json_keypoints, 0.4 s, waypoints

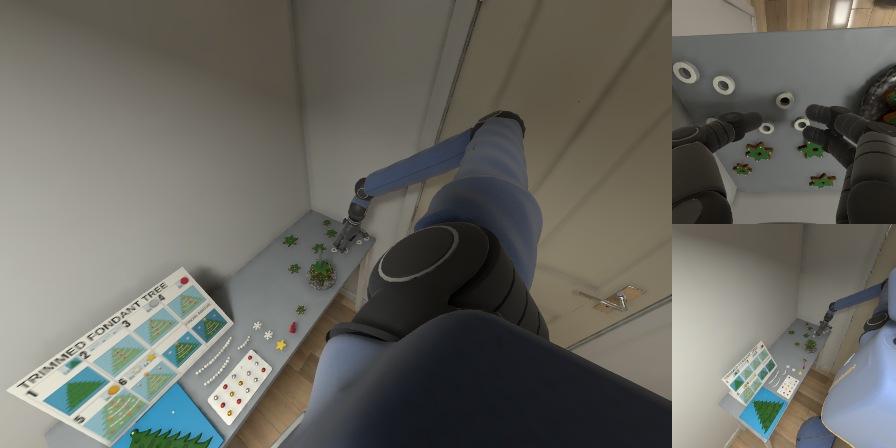R 493 -732 55, 21 0 -98, 8 100 2, 51, tips 0 -38 165, 15 35 164, -15 35 165. Base. Head -55 43. Camera 100 -80 899, 42 -60 -68, -82 -57 0
{"arm": {"points": [467.7, -731.4, 172.9, 489.6, -766.9, 54.9, 495.6, -696.2, 56.1], "thumb": [0.0, -38.2, 164.7], "index": [15.2, 35.1, 164.3], "middle": [-15.2, 35.4, 164.7]}, "base": [0.0, 0.0, 0.000], "head": [-0.966, 0.743]}

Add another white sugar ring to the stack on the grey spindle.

{"arm": {"points": [466.8, -732.5, 123.8, 489.4, -764.5, 6.2, 494.7, -702.0, 6.9], "thumb": [0.0, -33.5, 160.2], "index": [15.2, 29.6, 159.9], "middle": [-15.2, 29.6, 160.2]}, "base": [-0.1, 0.0, 0.000]}
